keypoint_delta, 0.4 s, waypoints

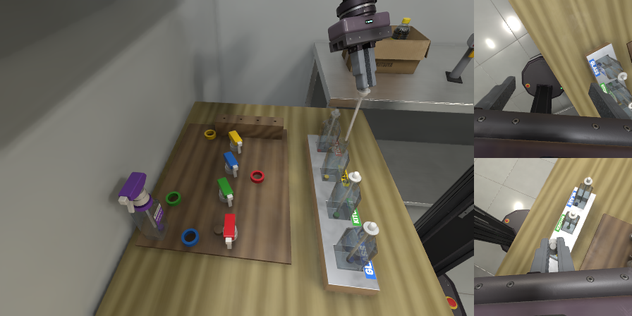R 260 235 452, 22 82 -53, -92 0 -39, 11. L 363 236 52, 0 100 0, -74 0 67, 110. Base. Camera 562, -1 70 71, 100 2 0

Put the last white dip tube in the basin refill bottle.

R501587500495499499504499503 L501500500499500500499500500 B500500500
